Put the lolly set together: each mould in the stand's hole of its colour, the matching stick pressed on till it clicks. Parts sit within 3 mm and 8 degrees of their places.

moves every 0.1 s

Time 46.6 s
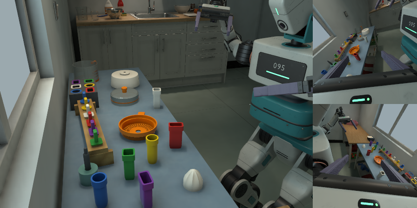C525 R561553547477542412403489520128e610585634 L579571420443540572582520554128e663603379

L500500500500500500491
L493503499500497499500
L482507498499493498483
L471511496499488497500
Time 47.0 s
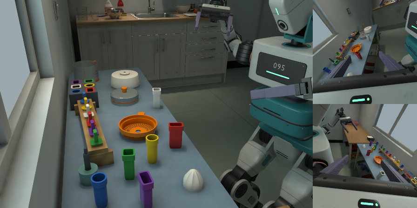C525 R561553547477542412403489520128e610585634 L573573420439542567578518560111e662603379

L463514494499484497491
L460515491499483496500
L459516488499482496491
L460517485500482496500
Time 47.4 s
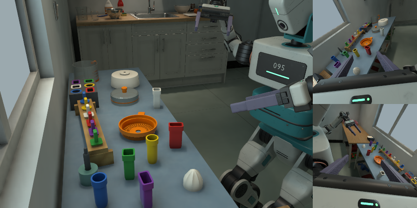C525 R561553547477542412403489520128e610585634 L556580415427547549561515578093e658602379

L461517483500482496492
L461516480500481495500
L462516479500481495491
L462516477501482496500
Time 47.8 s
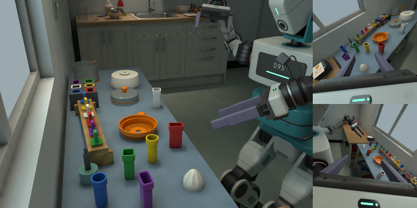C525 R561553547477542412403489520128e610585634 L539587407420553528539511591076e651601380

L463517476501482496500
L463517476501481496500
L462516477501481496500
L462516478502482496500
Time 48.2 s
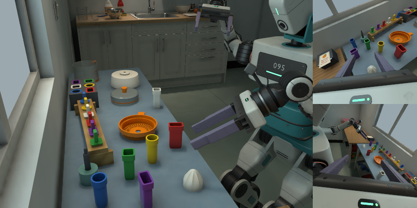C525 R561553547477542412403489520128e610585634 L522595397419558507514507599076e640599383

L462517479502482496500
L461518479502481496500
L461517480503481497500
L463516481503482497500
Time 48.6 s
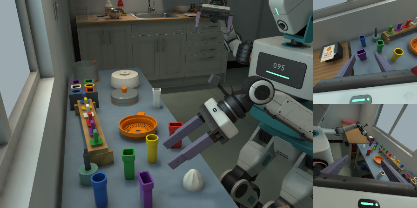C525 R561553547477542412403489520128e610585634 L505602388423563488487502599076e625596390

L464516481503483497500
L471514485502486498500
L481512490501490499500
L490508494501494499500
